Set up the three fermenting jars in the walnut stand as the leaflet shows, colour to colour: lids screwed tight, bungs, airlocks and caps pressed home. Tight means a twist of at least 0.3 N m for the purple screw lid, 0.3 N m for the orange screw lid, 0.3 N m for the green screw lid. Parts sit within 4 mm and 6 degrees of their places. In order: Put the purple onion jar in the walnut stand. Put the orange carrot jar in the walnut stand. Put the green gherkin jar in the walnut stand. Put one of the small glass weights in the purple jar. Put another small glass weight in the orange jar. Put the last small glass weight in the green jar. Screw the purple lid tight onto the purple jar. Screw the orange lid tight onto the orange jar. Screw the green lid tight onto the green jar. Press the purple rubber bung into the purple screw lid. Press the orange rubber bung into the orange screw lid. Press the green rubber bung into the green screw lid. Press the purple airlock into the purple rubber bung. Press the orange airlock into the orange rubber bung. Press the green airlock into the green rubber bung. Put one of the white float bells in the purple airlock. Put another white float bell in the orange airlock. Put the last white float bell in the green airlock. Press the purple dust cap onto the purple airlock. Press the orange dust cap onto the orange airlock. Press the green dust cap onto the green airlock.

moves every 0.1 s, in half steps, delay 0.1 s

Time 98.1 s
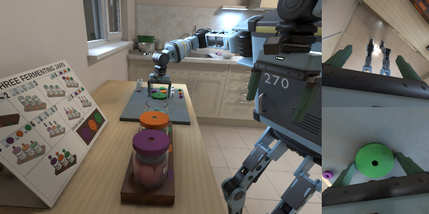C524 R503595495500600500400500504103e566512530 L566542345500600500464500593110e597487273

hold
R502500500498500500460
R500500500498500500460
R500500500500500500460
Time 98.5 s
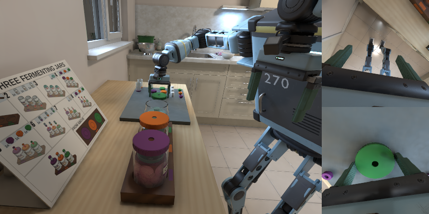C524 R503595495500600499400500504090e566512530 L566542345500600500464500593110e597487273

R500500500500500500490
R500500500500500500490
R500500500500500500490
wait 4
R501478496500492500500
R500454486502484500500
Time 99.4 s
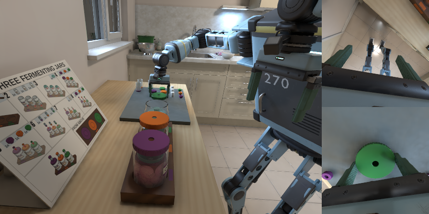C524 R503593495500600499400500502089e566512530 L566542345500600500464500593110e597487273

R500442466502474500500
R501442446500466500500
R500446434500464500500
R499452427500464500500
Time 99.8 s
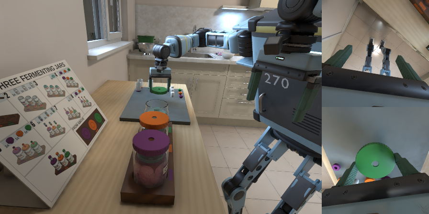C524 R503581484500600500402500479089e564512529 L566542345500600500464500593110e597487273

R500458423500462500500
R500462421500462500500
R500466421500464500500e451504472
R500468419500464500500
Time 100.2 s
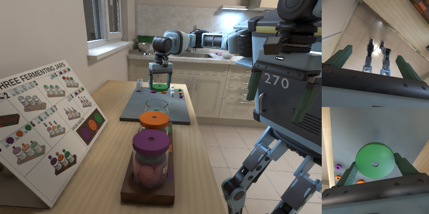C524 R503571465499600500414499449089e554514524 L566542345500600500464500593110e597487273

R500468419500464500500
R502472418500464500500
R500474417500464500500
R501476415500462500500
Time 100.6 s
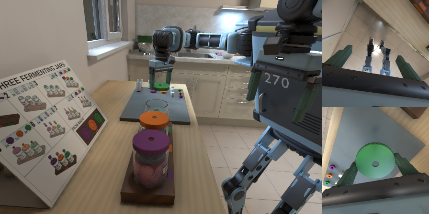C524 R503566449500600500429500430089e542515514 L566542345500600500464500593110e597487273

R499478415500462500500e445498443
R499480415500464500500
R501482415500464500500
R501484413500462500500
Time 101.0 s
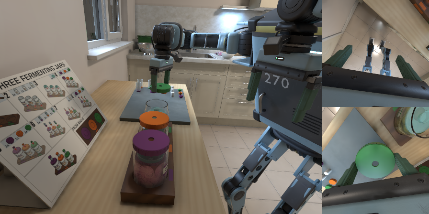C524 R503561430500600500452500412089e531515501 L566542345500600500464500593110e597487273

R499488413500464500500
R499490413498464500500
R501494415498464502500e467494427
R500498417500466502500
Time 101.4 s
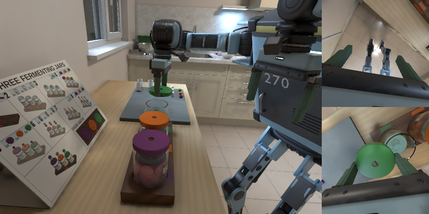C524 R503559410500600499478500402089e522515484 L566542345500600500464500593110e597487273

R501504430500470500500
R501506448500478500500
R500504472500488502500
hold
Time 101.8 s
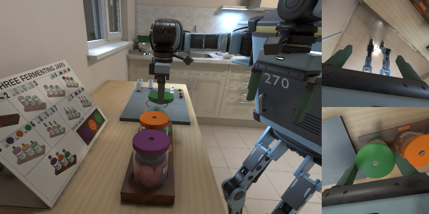C524 R503560399500600500496500400089e518515473 L566542345500600500464500593110e597487273

hold
hold
R492506501
R484512502
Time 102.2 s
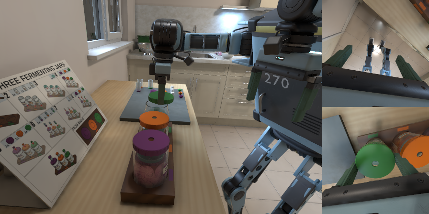C524 R502561399500600500496500400089e518516473 L566542345500600500464500593110e597487273

R484514502
R488512500
R494516499
R498520500
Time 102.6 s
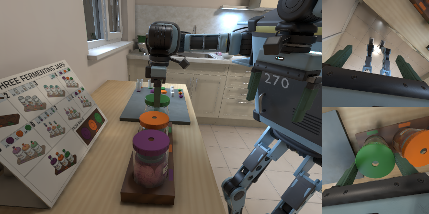C524 R499564399500600500496500400089e518517473 L566542345500600500464500593110e597487273

R500522500
R500522500
R500514500
hold
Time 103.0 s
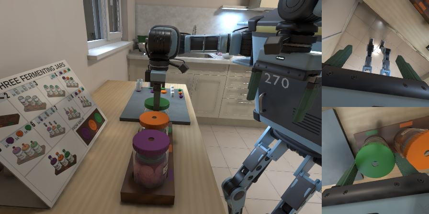C524 R499566399499600500496500400089e518518473 L567542345500600500464500593110e597487273

hold
R500514500498544498500
R500514500498588498500e501506504
R500514500498604498500e501506504
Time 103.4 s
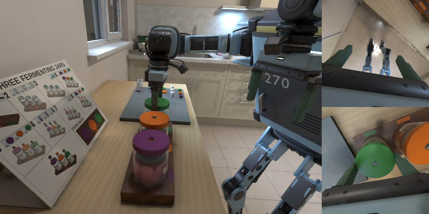C524 R499566399500600500464500407089e518519473 L567542345500600500464500593110e597487273

R500514500498606498500e502508502
R500514500498606500500e502510502
R500514500498606500500e502510502
R500514500498606500500e501512504
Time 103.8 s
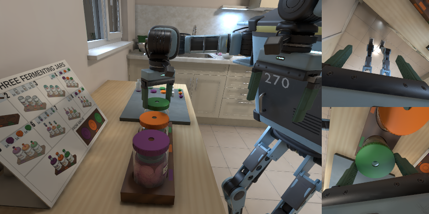C524 R499566399500600500408500460089e519519472 L567542345500600500464500593110e597487273

R500514500498606500500e501512504
R500516500498606500500e502512502
R500516500498608500500e502510502
R502516500500606498500
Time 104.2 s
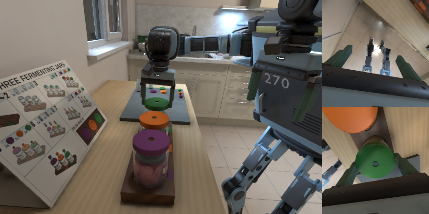C524 R499567399500600499408500539089e519520473 L567542345500600500464500593110e597487273

R502516500500606498500
R502516500498606498500
R502516500498606498500e502510502
R502516500498606498500e502508502
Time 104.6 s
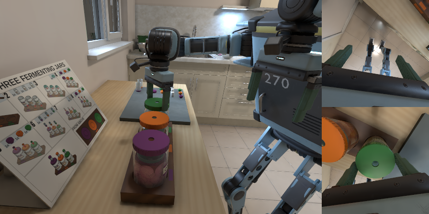C524 R499567399499600500463499593089e519522472 L567542345500600500464500593110e597487273

R502516500498606498500e502512502
R502516500496606498500e504514502
R502516500496606498500e503514504
R500516500496606498500e503514504
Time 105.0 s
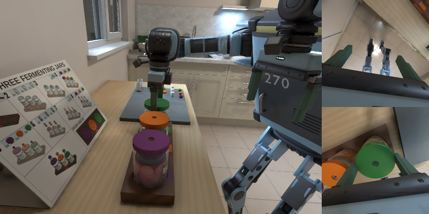C524 R499567399500600501550499587089e519523472 L567542345500600500464500593110e597487273

R500516500496606499500e503516504
R500516500496608499500e503516504
R500516500498600500500e503514504
R500514500498562500500
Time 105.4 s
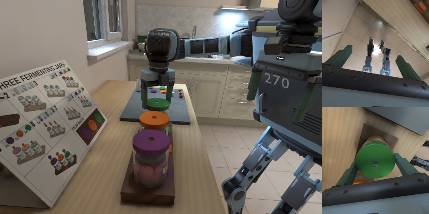C524 R499567399501600500593499536089e519525472 L567542345500600500464500593110e597487273

hold
R500514500500504502500
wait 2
R500508500
R500502500500500500513
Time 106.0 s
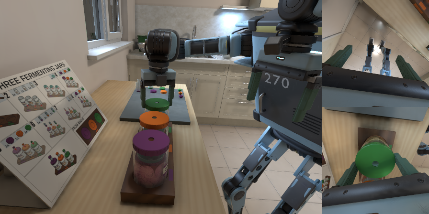C524 R499567399501600500596500527089e519525472 L567542345500600500464500593110e597487273

hold
R500500500
hold
R500500500500494502500
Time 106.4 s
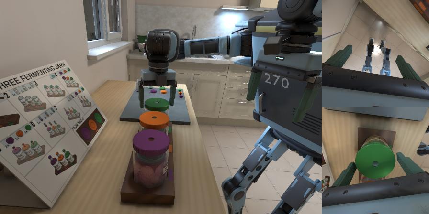C524 R499567399501600500596499527102e519525472 L566542345500600500464500593110e597487273

R500500500500456502500
R500500500500414500500
R500500500500396500500
R500502500502394500500e498490502
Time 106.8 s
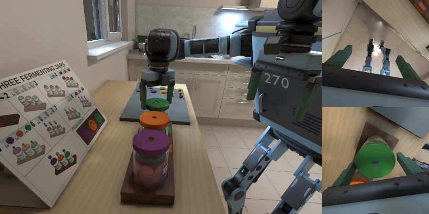C524 R499567399500600499561500579102e519525472 L566542345500600500464500593110e597487273

R500500500502394500500
R500500500500394500500
R500500500500394500500
R500502500500394502500e500492502
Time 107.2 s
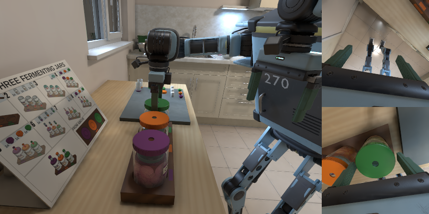C524 R499567399500600500495500600102e519523472 L566542345500600500464500593110e597487273

R500500500500394502500
R500500500502392500500
R500502500502394500500
R500500500500394500500e500492500
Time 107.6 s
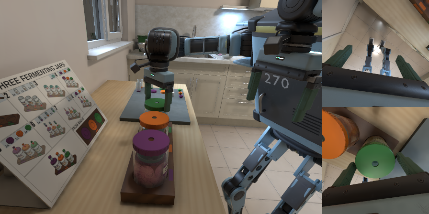C524 R499567399500600500424500565102e519522473 L566542345500600500464500593110e597487273

R500500500500394500500
R500500500500400502500
R500502500502438502500
hold
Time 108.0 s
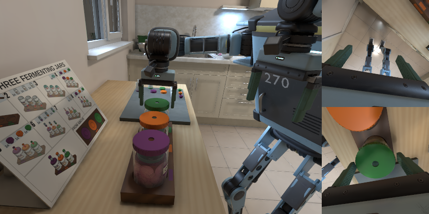C524 R499567399500600500400500503102e519521473 L566542345500600500464500593110e597487273

R500500500500498500500
R500500500500500500460
R500500500500500500460
R500500500500500500460
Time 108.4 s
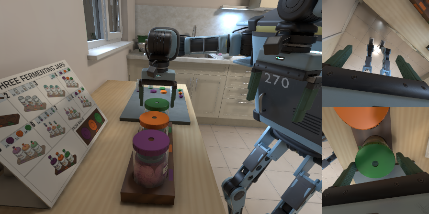C524 R499567399500600500400500502087e519521473 L566542345500600500464500593110e597487273

R500500500500500500460
R500502500500500500490
R500508500500500500490
R500514500500500500490
R500522500
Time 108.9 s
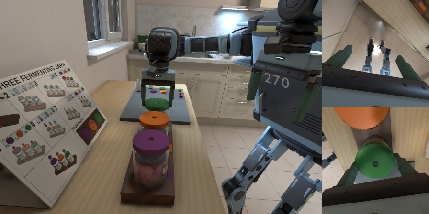C524 R499567399500600500400500502086e519521473 L567542345500600500464500593110e597487273

R500528500500508498500
R500528500500542498500e500510502
R500528500498578498500e500510500
R500528500498594498500e502516502
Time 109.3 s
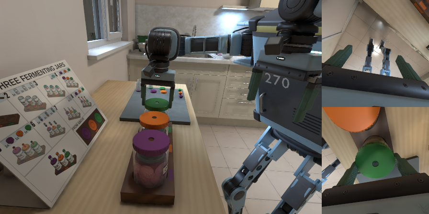C524 R499567399500600500405500532086e519521473 L567542345500600500464500593110e597488273

R500528500498598498500e502516500
R500528500498600498500
R500528500498600498500
R500526500499598496500
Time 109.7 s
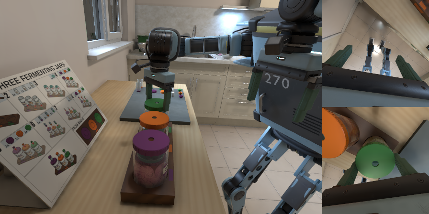C524 R499568399499600500452499588086e519522472 L567542345500600500464500593110e597487273

R500526500499594496500
R500526500498578498500e503512504
R500526500496560498500
R498526500496550498500
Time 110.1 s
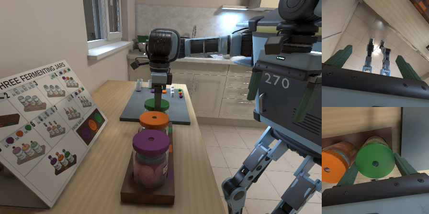C524 R499568399499600501508499600086e519523472 L567542345500600500464500593110e597487273

R498524500496546498500
R498524500498532498500
R500524500
hold
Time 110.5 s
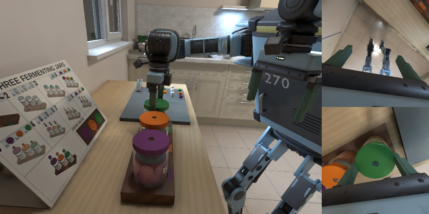C524 R499568399499600501528500596086e519524472 L567542345500600500464500593110e597487273

hold
R502512500
R502504500498504498517
R502502500
R502500500
hold
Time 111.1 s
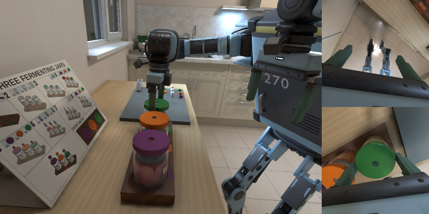C524 R499568399500600500529500596103e519524472 L566542345500600500464500593110e597487273

R500496500
R498478500500498500500
R499454504500494500500
R506440517500482500500
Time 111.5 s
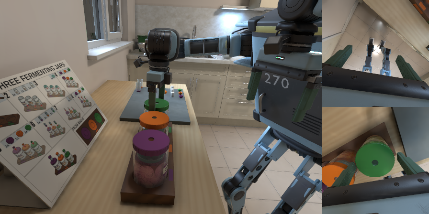C524 R499563399500600500527500596103e519522472 L566542345500600500464500593110e597487273

R514438534500470500460e504458531
R520450553500464500460e512462552
R524464568502462500460e520464567
R529482576502462498460e527472574
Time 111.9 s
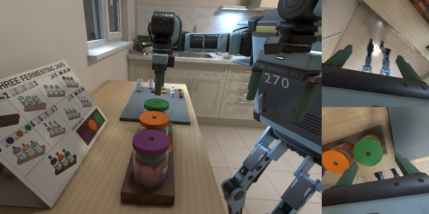C524 R503552408500600500506501600078e521514482 L566542345500600500464500593110e597487273

R530490578500464498465e535484577
R530502580500464498500e541498578
R528508580500462500500e545502574
R528514578502462500500
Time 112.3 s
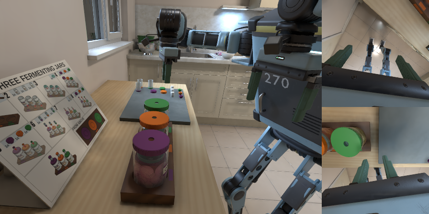C524 R509550425500600499477501597036e530512500 L566542345500600500464500593110e597487273

R528516578502464500500
R529520576500464498500
R529524576500462498500
R529528576502462500500
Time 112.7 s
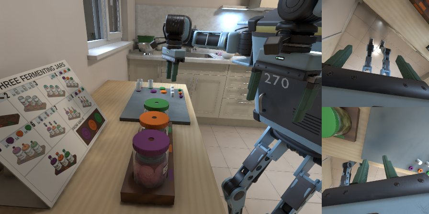C524 R515554442500600499450501587036e543513515 L566542345500600500464500593110e597487273

R529530574502462500500
R527532572500464500500
R527534572500464500500
R525538572500462500500
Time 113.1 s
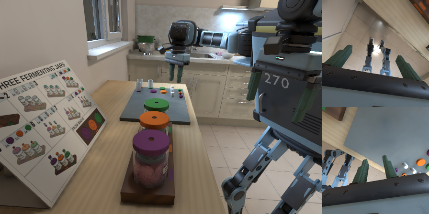C524 R522561459500600500428500569036e561511528 L566542345500600500464500593110e597487273

R525540572500462500500
R525542570502462498500
R526542568502462500500
R524546566500462500500
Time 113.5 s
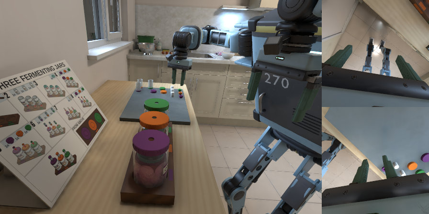C524 R527570475500600500411500546036e578506534 L566542345500600500464500593110e597487273

R524548566500462500500
R524548564500464500500e559486510
R523548559500464500500
R518542551500470500500
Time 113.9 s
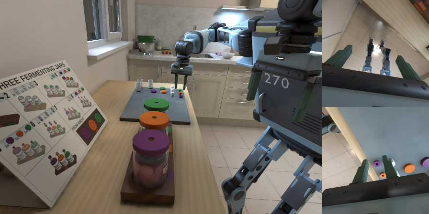C524 R533580489500600500402500519036e591503536 L566542345500600500464500593110e597487273

R513534538500476500500
R507518521
R503506506500496500500
hold
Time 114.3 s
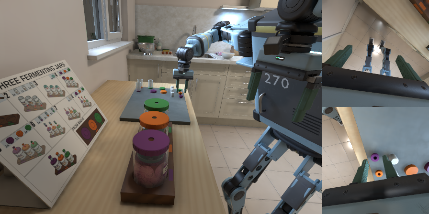C524 R535586496500600500400500504036e594501536 L566542345500600500464500593110e597487273

R500500500
R500502500
R500514502
R500528502
R500532502
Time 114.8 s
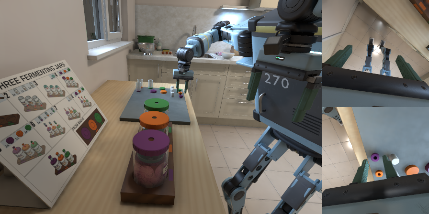C524 R536588496500600500400500504036e592501536 L566542345500600500464500593110e597487273

R500528500
R500516500
R500506500
hold
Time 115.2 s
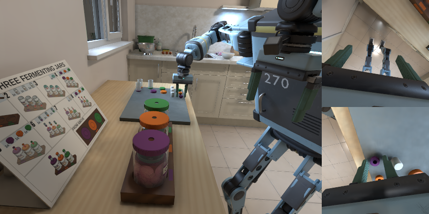C524 R536593497500600500400500504036e590502536 L566542345500600500464500593110e597487273

R500500500500500500497
hold
R500500500500500500497
hold
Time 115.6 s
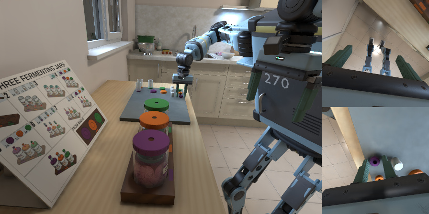C524 R536593497500600500400500504030e590502536 L566542345500600500464500593110e597487273

R500500500500500500497
hold
R500500500500500500497
hold
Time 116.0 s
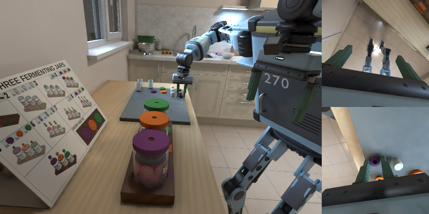C524 R536593497500600500400500504024e590502536 L566542345500600500464500593110e597487273

R500500500500500500497
hold
R500500500500500500497
hold
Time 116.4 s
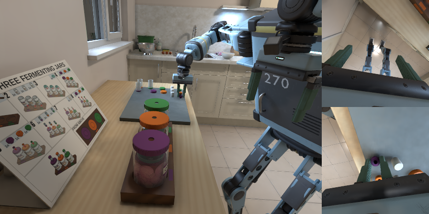C524 R536593497500600500400500504021e590502536 L566542345500600500464500593110e597487273

R500500500500500500497
hold
R500500500500500500497
R500500500500500500497
R500500500500500500497
R500500500500500500497
R500500500500500500497
R500500500500500500497
R500500500500500500497
R500498498
R499482494500500500497
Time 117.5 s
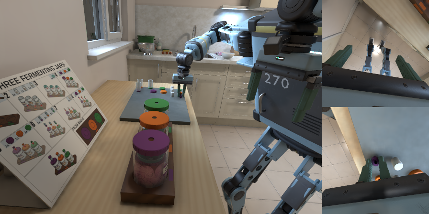C524 R536593497500600500400500504017e590502536 L566542345500600500464500593110e597487273

R496464485
R491452463e496512501
R485448440500500500497e472518498
R480448421e448520495
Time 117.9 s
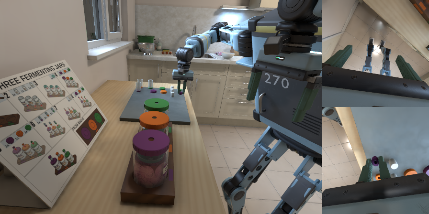C524 R533583488500600499400500504017e588503536 L567542345500600500464500593110e597487273

R479454413
R477458408
R475460408
R476462406500500500500
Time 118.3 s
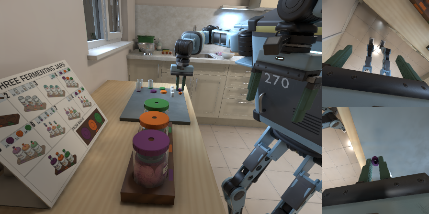C524 R528574468500600500400500504017e571509532 L566542345500600500464500593110e597487273

R476466404
R476470404
R476470404500500500497
R476472402
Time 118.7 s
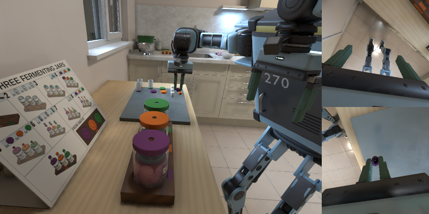C524 R523567447500600500400500504016e548515519 L566542345500600500464500593110e597487273

R474474402e412508418
R474476402
R476478402500500502497
R476480400
